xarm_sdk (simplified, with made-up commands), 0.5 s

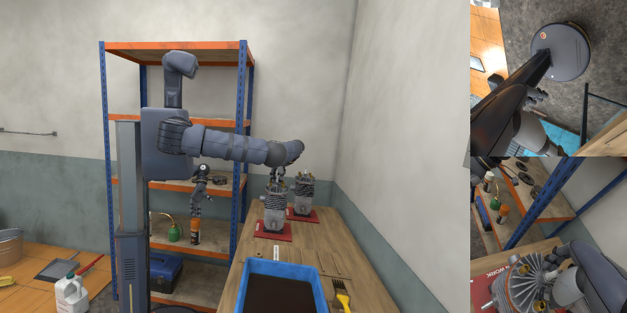R 560 95 276, 1 2 -100, -24 97 2, 27, tips 15 26 124, 24 68 125, 7 68 125, -10 40 66, -21 39 59. L 199 149 119, 26 -88 -41, 57 -20 80, 96, tips 15 12 123, 21 -106 124, 4 -106 125, -13 -107 122, -28 -104 102. Base. Camera 116 -969 602, 20 96 -18, 98 -19 5
right.set_servo_cartesian([560.0, 94.6, 275.5, 179.0, 0.6, -166.4])
right.set_gripper_position(243)
right.move_thumb(15.1, 25.6, 124.1)
right.move_index(24.1, 67.9, 125.0)
right.move_middle(6.5, 68.2, 125.3)
right.move_ring(-9.7, 39.9, 66.0)
right.move_little(-21.2, 38.7, 59.1)
left.set_servo_cartesian([198.9, 149.0, 119.3, 116.9, 26.6, 29.3])
left.set_gripper_position(850)
left.move_thumb(15.1, 12.0, 123.1)
left.move_index(21.1, -105.7, 124.2)
left.move_middle(4.0, -106.2, 125.3)
left.move_ring(-12.5, -106.9, 121.6)
left.move_little(-28.1, -104.4, 102.2)
base.move(0.0, 0.0, 0.0)

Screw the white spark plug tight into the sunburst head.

right.set_servo_cartesian([561.1, 96.5, 276.1, 179.4, 1.1, -142.8])
right.set_gripper_position(144)
right.move_thumb(15.3, 31.4, 124.1)
right.move_index(24.1, 62.5, 125.0)
right.move_middle(6.5, 60.5, 125.3)
right.move_ring(-9.8, 39.8, 65.9)
right.move_little(-20.6, 38.8, 58.4)
left.set_servo_cartesian([198.8, 149.4, 119.2, 116.9, 26.6, 29.2])
base.move(-0.1, 0.0, 0.0)
